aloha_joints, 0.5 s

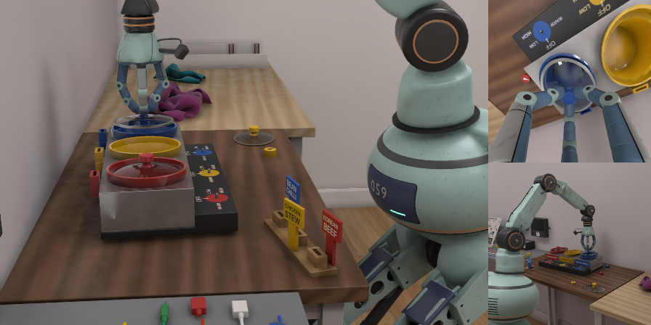R joints 32 27 91 7 53 -48, 436 -281 143, 0 0 -100, 98 22 0, 17, tips 0 -17 146, 14 8 146, -15 8 146. Torso joints 152. Base. Camera 833 955 456, -43 -85 -32, -89 45 0
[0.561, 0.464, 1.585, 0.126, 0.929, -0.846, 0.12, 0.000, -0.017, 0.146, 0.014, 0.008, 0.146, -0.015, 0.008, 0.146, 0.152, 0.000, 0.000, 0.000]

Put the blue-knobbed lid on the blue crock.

[0.563, 0.479, 1.589, 0.130, 0.910, -0.859, 0.02, 0.000, -0.002, 0.137, -0.005, -0.003, 0.134, 0.006, -0.003, 0.133, 0.152, 0.000, 0.000, 0.000]
